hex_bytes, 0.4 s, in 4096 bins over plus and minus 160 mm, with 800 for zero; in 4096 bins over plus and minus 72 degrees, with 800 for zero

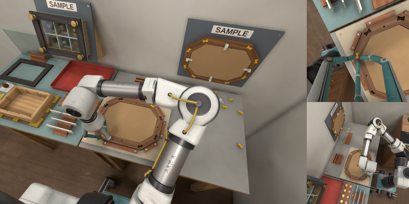R -229 685 254, 0 100 0, 92 0 40, 16, tips 0 -15 198, 12 7 198, -11 6 198. Base. Camera 1583, 1 84 55, 100 -1 0

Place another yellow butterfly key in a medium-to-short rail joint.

62EBA27907FE7F4840E0C8007B081886C83D82477A849824800800800
